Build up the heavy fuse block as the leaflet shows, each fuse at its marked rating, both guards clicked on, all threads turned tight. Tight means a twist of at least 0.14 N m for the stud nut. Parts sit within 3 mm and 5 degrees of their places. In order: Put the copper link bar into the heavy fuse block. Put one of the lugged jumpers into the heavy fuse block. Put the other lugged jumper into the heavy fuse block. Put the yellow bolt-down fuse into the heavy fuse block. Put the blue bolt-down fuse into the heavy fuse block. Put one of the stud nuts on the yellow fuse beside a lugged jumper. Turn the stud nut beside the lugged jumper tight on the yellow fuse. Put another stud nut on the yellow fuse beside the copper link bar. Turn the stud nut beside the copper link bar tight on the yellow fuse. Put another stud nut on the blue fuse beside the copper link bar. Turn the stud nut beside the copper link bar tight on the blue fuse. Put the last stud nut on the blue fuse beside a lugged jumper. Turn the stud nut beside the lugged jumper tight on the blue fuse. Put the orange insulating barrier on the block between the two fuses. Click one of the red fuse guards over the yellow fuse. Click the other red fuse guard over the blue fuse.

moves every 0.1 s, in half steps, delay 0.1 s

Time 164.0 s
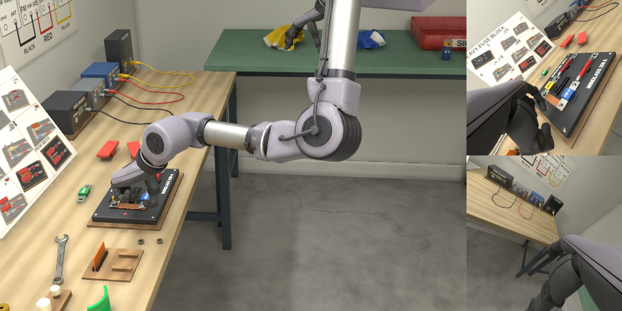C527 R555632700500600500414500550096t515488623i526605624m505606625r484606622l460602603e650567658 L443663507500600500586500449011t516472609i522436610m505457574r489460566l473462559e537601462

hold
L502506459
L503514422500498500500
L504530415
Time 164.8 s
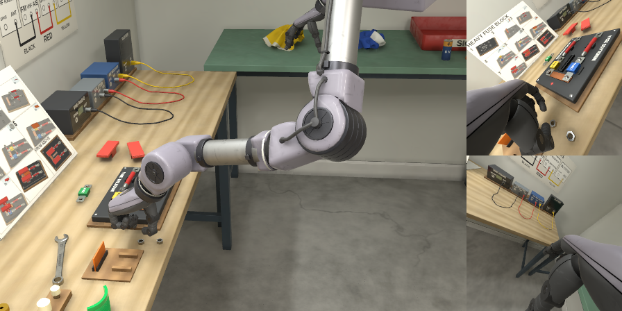C527 R555632700500600500414500550096t515488623i526605624m505606625r484606622l460602603e650567658 L443670492500600501587500450011t516472609i522436610m505457574r489460566l473462559e536595453

hold
hold
hold
L500514500500498500500
L500526500500496500500
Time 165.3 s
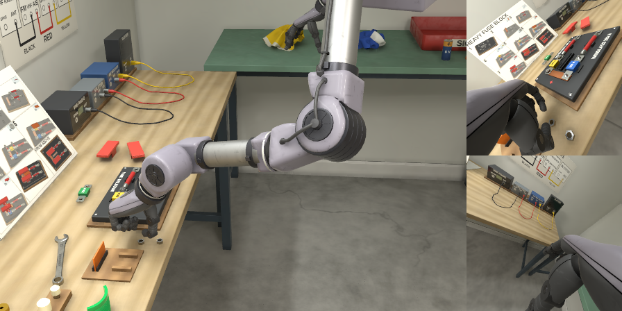C527 R555632700500600500414500550096t515488623i526605624m505606625r484606622l460602603e650567658 L443671492500600500587500450011t516472609i522436610m505457574r489460566l473462559e536595454

L499528501
L499520501
L500514500
L500508500
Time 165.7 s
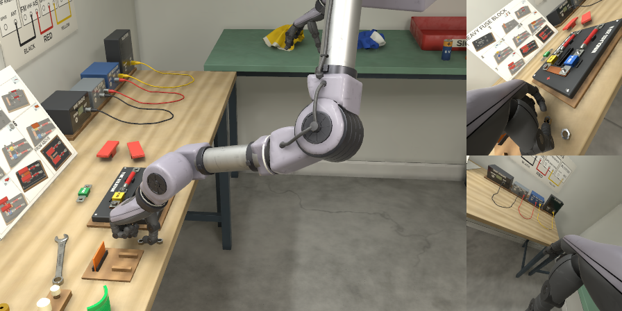C527 R555632700500600500414500550096t515488623i526605624m505606625r484606622l460602603e650567658 L443676492500600500587500451011t516472609i522436610m505457574r489460566l473462559e536598458

L500504500
hold
hold
Lt500496500i500503500
Lt500494500i500505500
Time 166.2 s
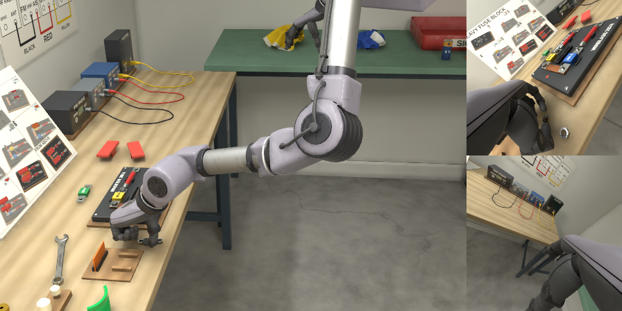C527 R555632700500600500414500550096t515488623i526605624m505606625r484606622l460602603e650567658 L443677492500600500587500451011t516472609i522436610m505457574r489460566l473462559e536598458

hold
Li500505500
Lt500498500i500505500
Li500505500
